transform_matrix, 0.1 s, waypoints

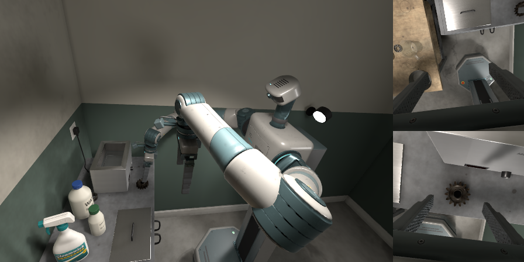R 645 -199 98, 17 0 -99, 1 -100 0, 105. L 499 181 438, 0 0 -100, 0 -100 0, 128. Camera 601 663 906, -22 -83 -50, -97 19 12
right matrix: 0.986 0.005 0.169 0.645 0.005 -1.000 0.002 -0.199 0.169 -0.001 -0.986 0.098; gripper: 0.105
left matrix: 1.000 0.001 -0.002 0.499 0.001 -1.000 0.000 0.181 -0.002 0.000 -1.000 0.438; gripper: 0.128

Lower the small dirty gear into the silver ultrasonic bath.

right matrix: 0.986 0.005 0.168 0.647 0.005 -1.000 0.001 -0.198 0.168 -0.001 -0.986 0.088; gripper: 0.100
